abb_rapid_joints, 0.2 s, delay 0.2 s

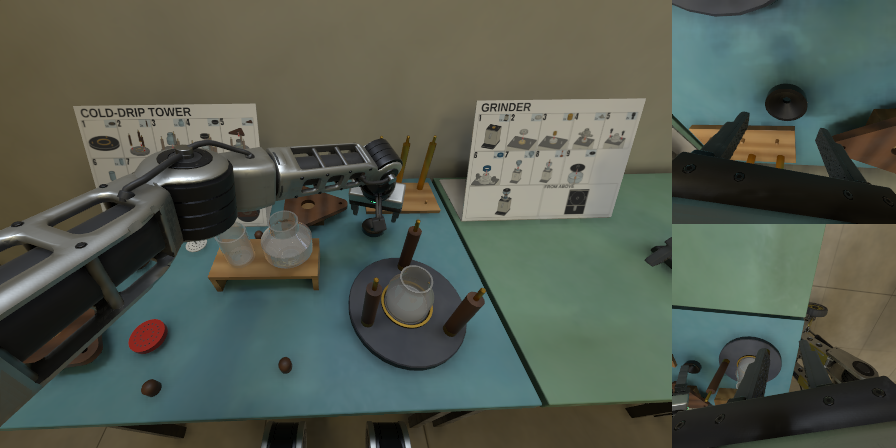R joints 76 99 -60 120 -70 102 93, 277 -396 252, -6 16 -98, -93 -37 0, 38. L joints 80 -9 -99 49 -110 62 -131, 572 -96 63, 36 -10 -93, 27 96 0, 84. Torso joints 339. Base. Head 0 46. Camera 121 0 493, 69 0 -72, 0 -100 0
T_ROB_R: MoveAbsJ [75.8,99.0,-59.8,119.6,-69.6,102.4,93.1], vmax, fine, tool0;
T_ROB_R: g_MoveTo 38.0;
T_ROB_L: MoveAbsJ [79.9,-8.8,-99.2,49.5,-109.7,62.5,-130.5], vmax, fine, tool0;
T_ROB_L: g_MoveTo 84.5;
Set_torso [339.1];
Set_base [0.0,0.0,0.0];
Set_head [0.0,46.0];

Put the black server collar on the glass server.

T_ROB_R: MoveAbsJ [75.8,98.9,-59.8,119.6,-69.6,102.4,93.1], vmax, fine, tool0;
T_ROB_L: MoveAbsJ [78.2,-9.7,-100.0,47.5,-110.3,60.9,-130.8], vmax, fine, tool0;
Set_head [0.0,46.1];
